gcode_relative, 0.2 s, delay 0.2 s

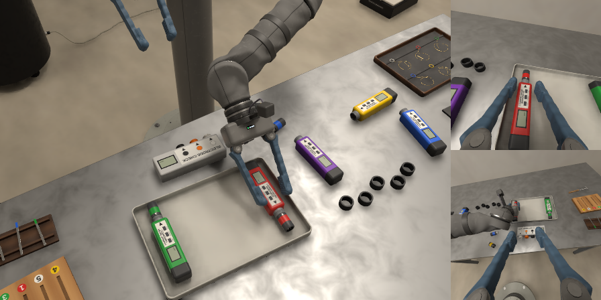R 547 -78 1059, 69 34 -64, 45 -90 0, 44. L 801 129 851, 78 29 -56, 35 -94 0, 42. Camera 1248 -18 1566, -62 7 -78, 11 99 0

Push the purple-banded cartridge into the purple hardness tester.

T2 G91 G1 X-42.0 Y-8.4 Z3.5 A0.0 B-0.1 C-9.0 S41.6
